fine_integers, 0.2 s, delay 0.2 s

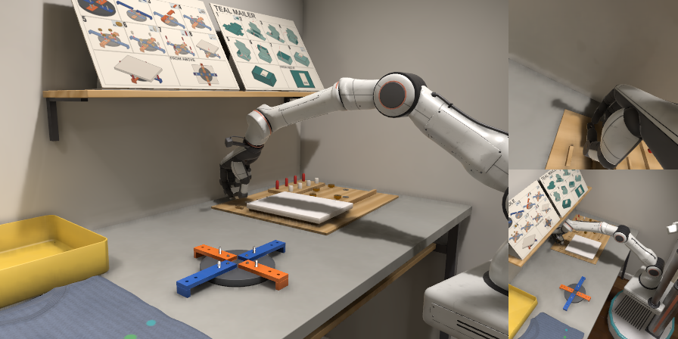R 864 207 24, -1 0 -100, 100 0 -1, 3, tips 24 48 155, 26 82 157, 9 62 96, -15 59 85, -31 58 78. Base. Camera -263 913 358, 81 -56 -18, -57 -82 0
86372,20691,2423,-22163,-22221,91,328,2399,4764,15475,2553,8225,15659,928,6220,9625,-1451,5872,8545,-3096,5769,7765,0,0,0

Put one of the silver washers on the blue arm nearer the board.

79335,24316,4022,-22163,-22224,108,0,2419,4970,15379,2554,8029,15565,924,6235,9661,-1476,5906,8515,-3038,5757,7791,-3,6,-1
